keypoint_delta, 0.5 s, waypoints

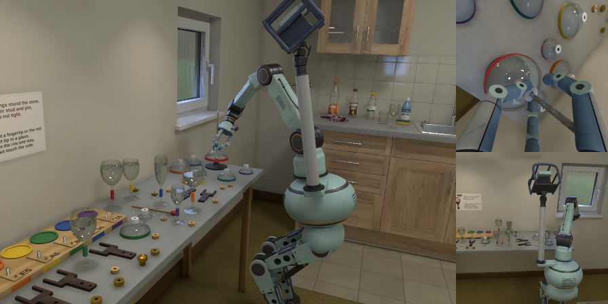R -33 493 2058, -34 82 -45, -92 -38 0, 29, tips 0 -9 146, 25 14 147, -26 16 147. Base. Camera 611, 1 24 97, 100 -4 0

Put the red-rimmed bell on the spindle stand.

R500524500487495500515506500t500504498i500500500m507494497 B500500500
